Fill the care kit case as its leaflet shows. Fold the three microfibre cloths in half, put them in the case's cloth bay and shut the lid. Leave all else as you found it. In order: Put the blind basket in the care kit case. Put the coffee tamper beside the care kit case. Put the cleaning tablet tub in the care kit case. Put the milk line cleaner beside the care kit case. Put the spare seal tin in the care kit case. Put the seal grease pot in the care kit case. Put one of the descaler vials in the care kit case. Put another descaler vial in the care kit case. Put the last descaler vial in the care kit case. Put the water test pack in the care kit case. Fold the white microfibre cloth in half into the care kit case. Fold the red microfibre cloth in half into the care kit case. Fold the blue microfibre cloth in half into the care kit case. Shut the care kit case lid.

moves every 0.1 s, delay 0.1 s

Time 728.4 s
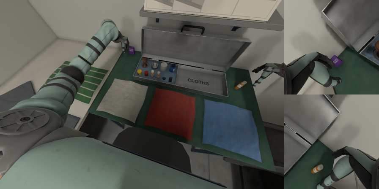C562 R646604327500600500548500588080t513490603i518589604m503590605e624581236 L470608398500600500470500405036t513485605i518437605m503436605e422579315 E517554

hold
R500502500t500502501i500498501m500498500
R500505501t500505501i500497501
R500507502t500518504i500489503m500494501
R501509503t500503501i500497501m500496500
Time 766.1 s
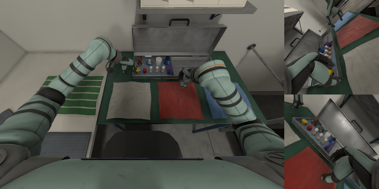C562 R554604323500600500500500600047t512510604i518569605m503569605e606598264 L484607343500600500408500462033t512484605i518437606m504438605e409585290 E500554

hold
hold
hold
hold
hold
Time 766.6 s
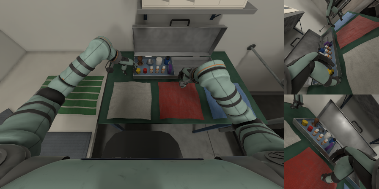C562 R555604323500600500500500600047t512510604i518569605m503569605e607598264 L485607343500600500408500462033t512484605i518437606m504438605e410585290 E500554

R496500498 L497499496500497500500
R491501496 L495501493500494500500t500501500m500499500
R487502494 L493502491500491500500
R484504494 L492503488500488500500t500502500i500499500m500498500
R480505493 L490504486500485500500
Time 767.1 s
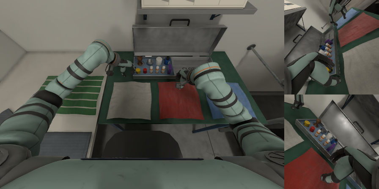C562 R550606322500600500500500600047t512510604i518569605m503569605e604600265 L482609339500600500414500449035t512484605i518437606m504437606e406587286 E500554

R478506492 L489504485500483500500t500502500i500498500
R478507492 L488504484500483500500
R478507492 L489504484500483500500m500499500
R478506492 L489505484500483500500
R478506492 L489505484500483500500t500502500i500499500m500498500e494510485
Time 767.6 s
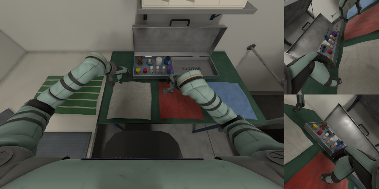C562 R538610318500600500500500600047t512510604i518569605m503569605e596604268 L476612331500600500435500424038t512486605i518435606m504435606e400590278 E500554

R478507492 L489505484500483500500
R479507491 L489505484500483500500i500498500
R479506491 L489505484500483500500
R478506492 L489504485500483501500t501501500i500498500m500499500
R478507492 L489504485500483501500
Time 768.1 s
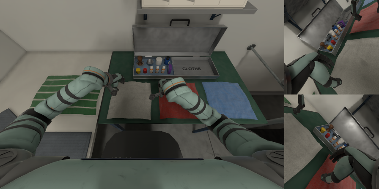C562 R527614314500600500500500600047t512510604i518569605m503569605e588608269 L470615324500600501460501408041t512488605i518434606m504433606e397594271 E500554

R479507492i500499500m500499500 L489505484500483500500t500502500m500498500
R480508493 L489505484499483500500i500499500
R482511494 L490505485499483500500i500499500
R485514495 L491510486500486501500t500501500
R489517497 L492515487500489501500
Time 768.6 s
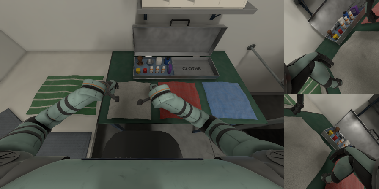C562 R515621311501600500501500600046t512510604i518568605m503569605e578611269 L463619315500600500493500400045t513490605i518432606m504432606e397600263 E500554

R492516498e505495505 L494518491500493500500
R494512499 L497519495
R497508500 L498514497
R498505499 L499509498
R499502499 L500504499
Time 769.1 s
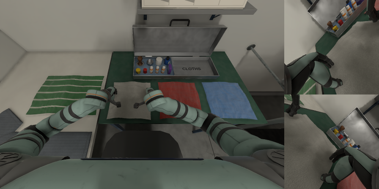C562 R512628311501600500500500600046t512510604i518568605m503569605e580610270 L461628312500600500500500400045t513490605i518432606m504432606e396602256 E500554

L500500499
hold
hold
R500502501 L500501500
R499505502 L499503502
R499505501 L499504501
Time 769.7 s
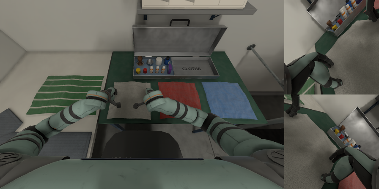C562 R511629311500600500500500600046t512510604i518568605m503569605e580610271 L461629313500600500499500400045t513490605i518432606m504432606e396602256 E500554

R500504500 L499504500
R501503499 L500504499
R501503499 L501503499
hold
hold
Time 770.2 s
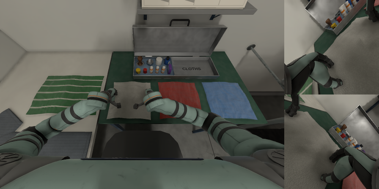C562 R511632312500600500500500600046t512510604i518568605m503569605e581610271 L461632313500600500499500400045t513490605i518432606m503432605e395602255 E500554

Rm501500500
hold
hold
R500500499 L500500499m500499500
L500501499
R500500499m500501500
L500501499m500499500
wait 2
Rt501504500i500498500m500499500 Lt500496500i500502500m500501500
Rt501513499i499492499m500496500 Lt501487499i500508499m500504500
Rt502522496i499486498m500493499 Lt501479496i500514498m500507499
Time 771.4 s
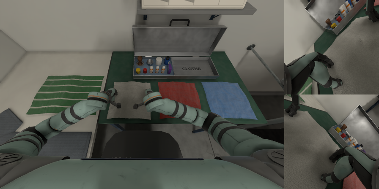C562 R511632312500600500500500600043t513512604i518567605m504568605e581610271 L460632313500600500499500400044t513489605i518432606m503432605e395602255 E500554

Rt502523496i499485498m500492499 Lt502476495i500516497m500508499
Rt501517496i500489498m500491499 Lt502479494i500513497m500510498
Rt500505500i500495500 L501500499t500493498i500506499m500508499
Rt499499501i500499500m500495500 Lt498517504i500490503m500500502
Rt499493502i500503501m500498500 Li500488503
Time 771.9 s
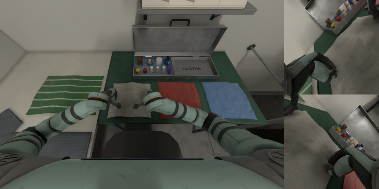C562 R511633312500600500500500600010t514533601i517552604m504559604e581610271 L460633313500600501499501400012t514468601i518447603m503440604e395602255 E500554

Rt499488503i500508502m500502501 Li500489502m500496503
Rt499485503i501510502m500505502 Lt500508501i500492501m500496502
Ri501509501m500505501 Lt500505500i500494500
Rt500490501i501508501m500505501 Lt500504500m500496501
Rt500492500i500506500 Lm500495501
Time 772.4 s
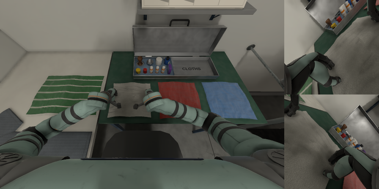C562 R511632312500600500500500600029t513519604i518562605m504562605e581610271 L460632313500600501499501400034t512484604i518436605m503439605e395602255 E500554

Ri500504500m500504501
Rt500494500 Lt501502500
Lm500494501
Rt500501500i500499500m500500501 Lt500499500i500501500m500498501
Rt500506500i500497500m500499500 Lt500495500i500503500m500501500
Rt501517497i499490498m500495499 Lt501485498i500509499m500505499
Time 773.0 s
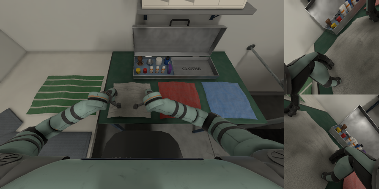C562 R511632312500600500500500600037t513514604i518565605m504562605e581610271 L460632313500600501499501400035t513485604i518435605m503438605e395602255 E500554

Rt502526493i499484497m500492498 Lt502475494i500516497m500508498
Rt502526492i499484496m500491498 Lt503473492i500517496m500510498
Ri500489497m500491498 Lt502482493m500509498
Rt500503500i500496500m500495500 Lt500497500i500504500m500505500
Rt500499501i500498500 Lt499501501i500501500
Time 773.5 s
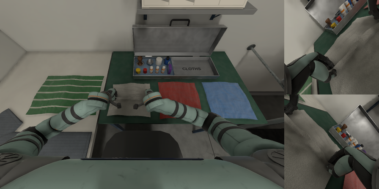C562 R511633312500600500500500600001t514538599i517550602m504553603e581610271 L461633313500600500499500400000t515462599i518450602m503448603e395602255 E500554

Rt499493503i500502501m500502501 Lt499507503i500498501m500498501
Rt499486505i501506502m500505502 Lt499514504i500494502m500495502
Rt499485504i501508502m500506501 Lt499516504i500493502m500494502
Li500493502m500493502
Rt499493501i500505501m500505501 Lt499508502i500493502m500493502
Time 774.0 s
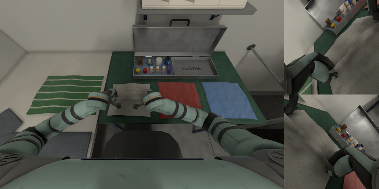C562 R511633312500600500500500600017t513526604i518555605m504556604e581610271 L461632313500600500499500400015t513474603i518446604m503446604e395602255 E500554

Rt499495501 Lt499506501i500494501
Rt499495501i500503501m500503501 Lt500506501m500495501
Rt500502500i500500501m500501500 Lt500503501i500497501m500498502
Rt501508499i500496499m500498500
Rt501515497i500492498m500496499 Lt500497500i500501500m500500501
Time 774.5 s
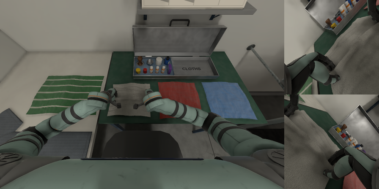C562 R511632312500600500500500600021t513523604i518557606m504558605e581610271 L461632313500600500499500400023t513478605i518442606m503443605e395602255 E500554

Rt501516496i500490497m500495499 Lt501490498i500506499m500503499
Rt501509497i500494498 Lt501489497i500507498m500503499
Rt500506498i500496499m500496499 L500501499t501485496i500509498m500505499
Rt500501500i500499500m500498500 Lt501489497i500507498m500505499
Rt500498501i500500501 Lt500494498
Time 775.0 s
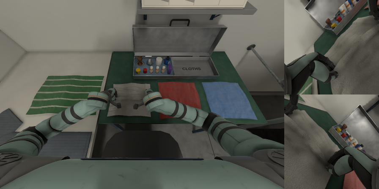C562 R511633312500600500500500600002t514536601i518549603m504553604e581610271 L460632313500600500499500400004t514465602i518451604m503446604e395602255 E500554

Rt500503499i499496499m500498500 Lt501490496i499507497m500506498
Rt500504499m500497500 Lt501492497i499506498m500505499
Rt501511496i499492497m500495499 Lt501487494i499510496m500506498
Rt502513494i500490496m500495498 Lt502486493i500511496m500506498
Rt502516492i500488495m500494498 Lt502485493i500512496
Rt502517492i500487495m500494498 Lt502484492i500512495m500506498
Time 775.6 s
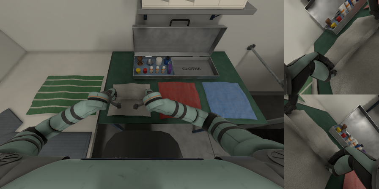C562 R511633312500600500500500600000t513537602i517549604m504551604e581610271 L460633313500600500499500400000t514463601i517452603m503450604e395602255 E500554

Li499513495
Ri499486495m500494498 Lt502483492m501506498
Rt502518491i499486494m500493497
Ri499485494 Li500514495m501507498
Rm501493497
Lt502482491i500514494m500507497
Rt502519491 Li500515494m500507497
hold
R500500499m500492497 Lt503481491
Lm500507497
hold
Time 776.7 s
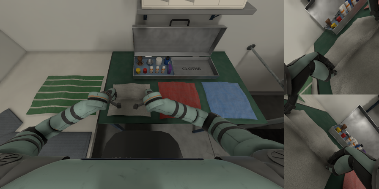C562 R511633312500600500500500600000t515537602i519548605m504550605e581610271 L460632313500600500499500400000t513463602i516452605m504451604e395602255 E500554

Rt501520490 Li501515493m500508497
Ri497485493
R500499499 L500499499t502480490i500516493
R500497500 L500497499t501480490i497515493
R501493501 L501493500
R501490501 L501490500i494514494m501508496
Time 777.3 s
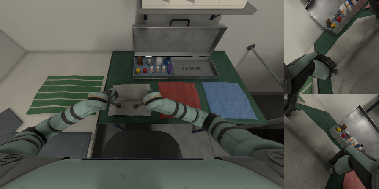C562 R511632312500600500500500600000t512537602i513548604m504549604e581610271 L460632313500600500499500400000t517463603i523454604m503452605e395602255 E500554

R500488502e497498504 L501487500
R500485503e496498506 L500485502i496515493
R500483504502500500500e496498505 L500484504502500500500t500479489
R501483506504500500500e497497506 L501483506504500500500m500509496
R501483508505500500500 L500482508505500501500
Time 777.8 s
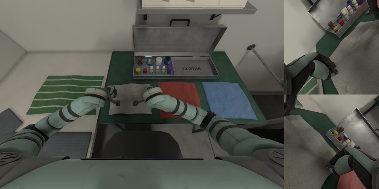C562 R511626314500600501500499600000t512537602i513548604m504548604e578609272 L461626314500600501499501400000t515463603i519453605m504452605e396601257 E500554

R501483509505500500500 L500483508505500500500i499516492
R501483509506500500500 L501483509506500500500
R501484509506500500500 L501483509506500500500
R501483509506500500500 L500483509506500500500
R500483509506500500500 L500483509506500500500
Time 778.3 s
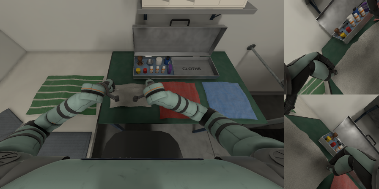C562 R511616320500599512500488599000t512537602i513548604m504548604e577606277 L461616320500599512499512401000t514463603i517453605m503453605e396600262 E500554

R500484510506500500500e501491511 L500484510506500500500i500516493
R501484511505500500500e502490511 L500485510505500500500
R501485511504500500500e501491510 L501485511505500500500
R500485511504500501500e501491510 L501485512504500500500
R501486512505500501500e502491510 L501486512504500500500
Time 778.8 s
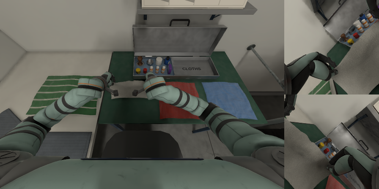C562 R511608327500598521500479598000t512537602i514548604m504548604e577602282 L461608327500598522499522402000t517464603i523454605m503452605e397597266 E500554

R501487512505500500500e502490510 L501486512504500500500i493514494e500493511
R501488511504500500500e501490509 L501487511504500500500
R500489509503500500500e501491508 L500489509503500500500i495515493
R500491507502500500500 L500491507503500500500i501516492
R501492505502500500500 L500492505
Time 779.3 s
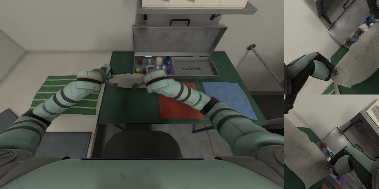C562 R511602333500596528500472596000t512537602i514548604m504548604e578598286 L461602334500596528499528404000t515463603i515453605m503454604e397594271 E500554

R501494503 L500494503502500500500
L501497501
hold
hold
hold
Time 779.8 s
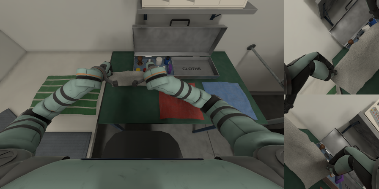C562 R511600335500596530500470596000t512537602i514548604m504548604e578597287 L461600335501595530499530405000t514463603i514453605m503454604e397594271 E500554

hold
hold
hold
hold
hold
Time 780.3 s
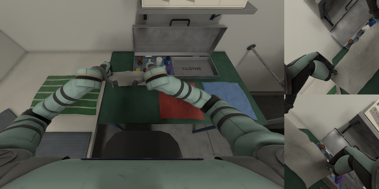C562 R511600335500596530500470596000t512537602i514548604m504548604e578597287 L461600335501595530499530405000t514463603i514453605m503454604e397594271 E500554

hold
hold
hold
hold
hold
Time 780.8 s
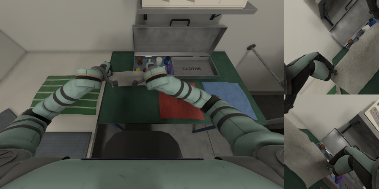C562 R511600335500596530500470596000t512537602i514548604m504548604e578597287 L461600335500595530499530405000t514463603i514453605m503454604e397594271 E500554

hold
hold
hold
hold
hold
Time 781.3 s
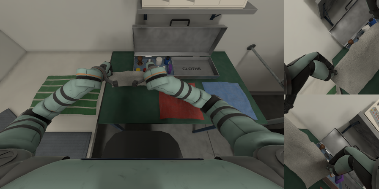C562 R511600335500596530500470596000t512537602i514548604m504548604e578597287 L461600335501595530499530405000t514463603i514453605m503454604e397594271 E500554

hold
hold
R501500502 L500499501
R501501505 L500500504
R501502507 L500502508
R501503509 L501503510
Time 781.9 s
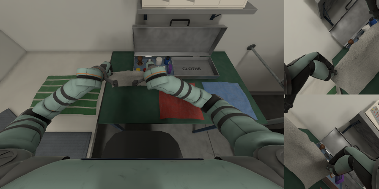C562 R511601336500596529500471596000t512537602i514548604m504548604e578596288 L461601336500595530499530405000t514463603i514453605m503454604e397594271 E500554

R501505509 L501505509
R501508506 L500508506
R501509499 L500510499500500500500
R500509492e504502497 L500509491
R500508486e503504495 L500507486
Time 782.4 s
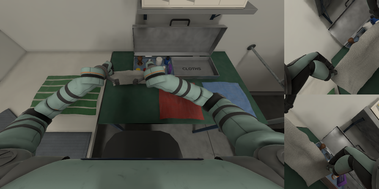C562 R511606339500596529500471596000t512537602i514548604m504548604e580595287 L461606339500595530499530405000t514463603i514453605m503454604e397595270 E500554

R501506484 L500505484
R501505483 L501505484
R501505484 L501506484
R500507485 L500507485e496503491
R500509485 L500508486e496502491
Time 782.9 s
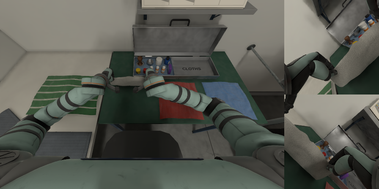C562 R511610331500595530500470595000t512537602i514548604m504548604e581600283 L461610331500595530499530405000t514463603i514453605m503454604e396598264 E500554

R501509486 L500509486e497503490
R501509487 L501509486e498503490
R500510486 L501510486
R501510486 L500510486
R501510487 L500510487499500500500
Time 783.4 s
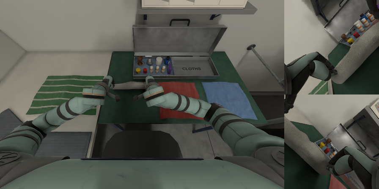C562 R511616324500595530500470595000t512537602i514548604m504548604e582604278 L461616324500595530499530405000t514463603i514453605m503454604e394600258 E500554

R500510487499500500500e502503494 L500510487
R500510487e502503495 L500511487
R501510488e503504494 L500511488499500501500
R501511488499500500500e502505493 L501511488
R501511487e502504493 L501510487499500500500
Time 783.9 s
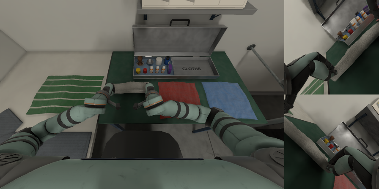C562 R511622318500596529500471596000t512537602i514548604m504548604e583607274 L461623318500596529499529404000t514463603i514453605m503454604e393601252 E500554

R501510486499500500500e502504492 L500509486
R501509486498500500500e501504492 L500509486499500500500
R500508487 L500508487498500500500
R500506489499500500500 L500506488498500500500
R501504491498500500500 L500504491498500500500
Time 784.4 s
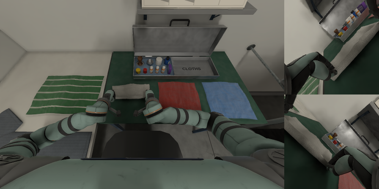C562 R511628311500596526500474596000t512537602i514548604m504548604e584609270 L460628311500596526499526404000t514463603i514453605m503454604e392602247 E500554

R501503493 L501503493
R501501495
L500500498
R500499499 L500499499
hold
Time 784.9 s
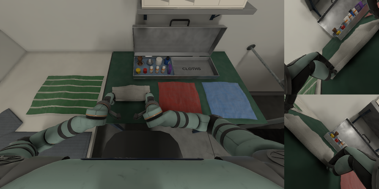C562 R511630308500597525500475597000t512537602i514548604m504548604e584610268 L460630309500597525499525403000t514463603i514453605m503454604e392603245 E500554

hold
R501496501 L500496501
R501493503 L500493503
R501490505501500500500 L501490505501500500500
R501487507 L501487506e500498509
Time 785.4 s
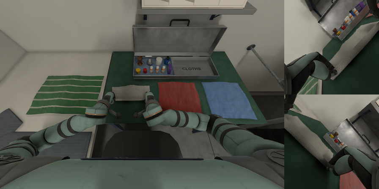C562 R511628310500597525500475597000t512537602i514548604m504548604e584610269 L460628310500597525499525403000t514463603i514453605m503454604e392603246 E500554

R501484509501500500500 L500484508501500500500
R500482510502500500500e496495510 L500481511502500500500
R500480512e496494511 L500480512
R501479513502500500500e496495510 L501479513502500500500
R501478514e496494511 L501479514502500500500
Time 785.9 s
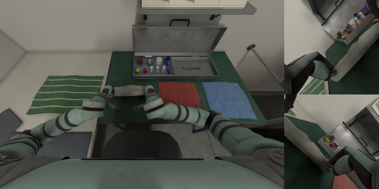C562 R511619316500596527500473596000t512537602i514548604m504548604e582608273 L461619316500596527499527404000t514463603i514453605m503454604e393602252 E500554

R501479514502500500500 L500479515502500500500
R501479515503500500500 L500479515502500500500
R500480515 L501479514502500500500
R500480514502500500500 L501479514502500500500
R501480514502500500500e497490513 L500480515503500500500
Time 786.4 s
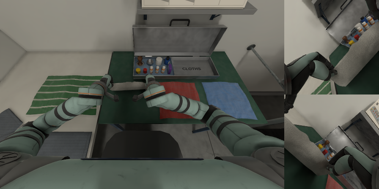C562 R511607325500595531500469595000t512537602i514548604m504548604e578604279 L461607325500595531499531405000t514463603i514453605m503454604e396600262 E500554

R501480515503500500500e499488514 L500480515503500500500
R501480515504501500500e499488513 L500480515503500501500
R501481514504501500500 L501481514504500501500
R501482514503500500500 L501482514504500500500
R501484512503500500500 L501484512503500500500e501492513
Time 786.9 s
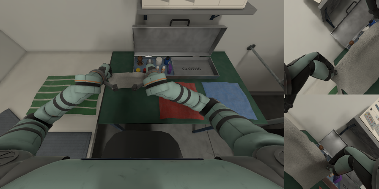C562 R511598334501593536501464593000t512537602i514548604m504548604e577598286 L461598334500593536499536407000t514463603i514453605m503454604e398596269 E500554

R501486510503500501500 L500486509502500500500
R501489507 L500489507502500500500
R500492504502500500500 L501491505
R500495501 L501495502501500500500
hold
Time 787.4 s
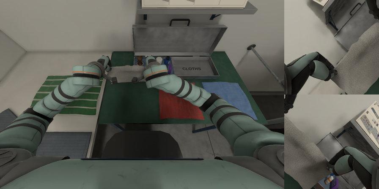C562 R511593338500592539501461592000t512537602i514548604m504548604e577596288 L461593338500592539499539408000t514463603i514453605m503454604e399594273 E500554

hold
R501499499
hold
L500498499
B500496500
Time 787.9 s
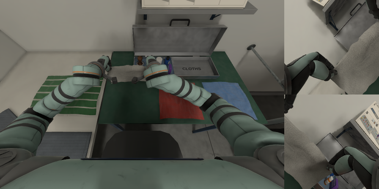C562 R511593338500592539501461592000t512537602i514548604m504548604e577596289 L461593338500592539499539408000t514463603i514453605m503454604e398594273 E500554

B500486500
B500474500
B500463500
B500454500
B500446501
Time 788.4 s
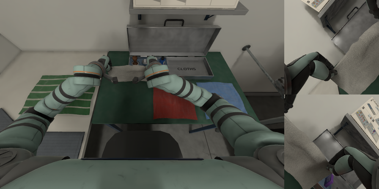C562 R512593338500592539501461592000t512537602i514548604m504548604e579595288 L462593338500592539499539408000t514463603i514453605m503454604e400594273 E500554

B500440501
B500437500
B500436500
B500437500
B500440500
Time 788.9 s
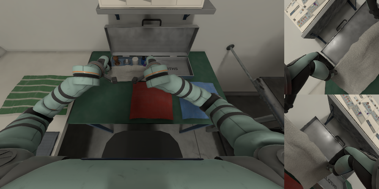C562 R511593338500592539501461592000t512537602i514548604m504548604e576596289 L461593338500592539499539408000t514463603i514453605m503454604e398594273 E500554

B500446500
B500453500
B500463500
B500474500
B500485500
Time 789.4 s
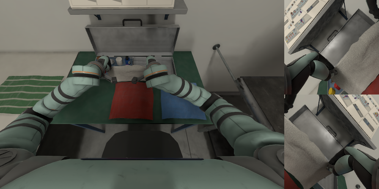C562 R510593338500592539501461592000t512537602i514548604m504548604e575596289 L460592338500592539499539408000t514463603i514453605m503454604e396594273 E500554

hold
hold
hold
hold
hold
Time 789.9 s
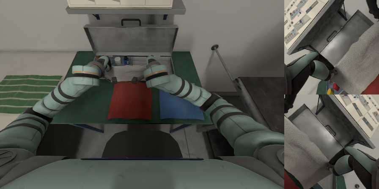C562 R511593338500592539501461592000t512537602i514548604m504548604e577596289 L461593338500592539499539408000t514463603i514453605m503454604e399594273 E500554

R506498499 L506498499
R508498500 L508498500
R510499501 L511498501
R514499502 L514498502
R519498503 L518499503
